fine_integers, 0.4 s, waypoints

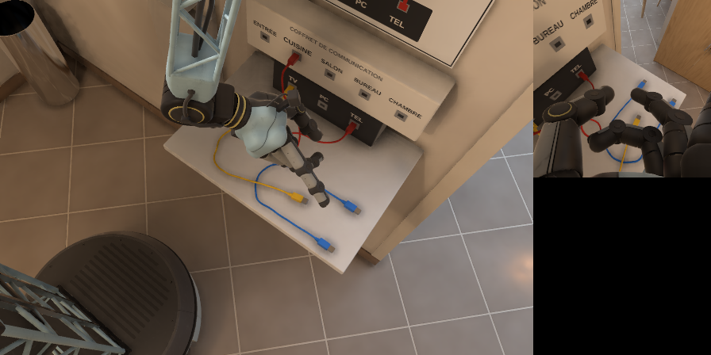R 552 -377 1063, 49 -61 -63, -80 -60 -5, 23, tips 0 -23 175, 30 125 156, 0 23 178, -30 -25 120. Camera 163 -539 1780, 35 24 -91, 60 -80 2
55155,-37740,106260,22711,-11728,11199,2309,0,-2347,17535,3034,12541,15635,0,2292,17803,-3034,-2550,11962

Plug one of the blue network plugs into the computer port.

52926,-42287,100944,19952,-14571,9927,2309,0,-2270,17498,3034,12744,15433,0,2288,17808,-3034,-2568,12029
